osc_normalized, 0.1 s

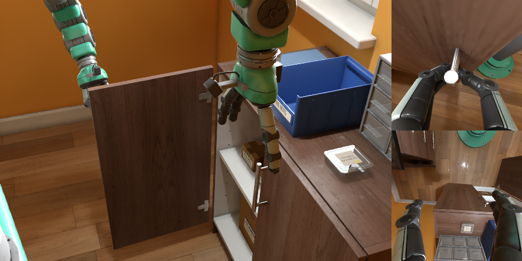R 538 -329 582, 0 0 -100, 8 100 0, 126, tips 0 -75 146, 12 74 147, -12 74 147. L 503 360 241, -1 -67 -74, -100 0 1, 0, tips 0 5 143, 12 -1 144, -12 -9 147. Camera 145 -816 1056, 41 69 -60, 86 -51 0

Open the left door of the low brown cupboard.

[0.000, 0.000, 0.000, 0.000, 0.000, 0.000, -1.00, 0.000, 0.000, 0.000, 0.000, 0.000, 0.000, 0.000, 0.000, 0.000, 0.028, 0.090, 0.002, 0.003, 0.008, -0.054, 1.00, 0.000, 0.000, 0.000, 0.000, 0.000, 0.000, 0.000, 0.008, -0.001]
